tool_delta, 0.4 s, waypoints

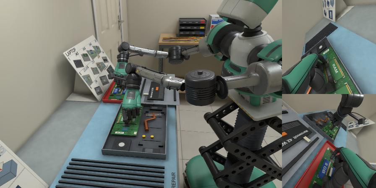R -100 487 1011, -1 100 0, -8 0 -100, 37, tips 15 11 113, 15 83 114, 6 43 74, -10 40 66, -22 39 59. L -64 508 719, -1 100 2, 13 -2 99, 15, tips 17 -26 107, 18 -66 108, 7 -45 63, -10 -43 56, -22 -42 51. Base. Camera 1330, -1 47 88, 100 2 0

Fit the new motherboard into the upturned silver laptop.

R500500499t500500500i500500500m500500500r500500500l500500500 L499500505500500500485t501490495i502512494m500501500r500501500l501501500 B500500500
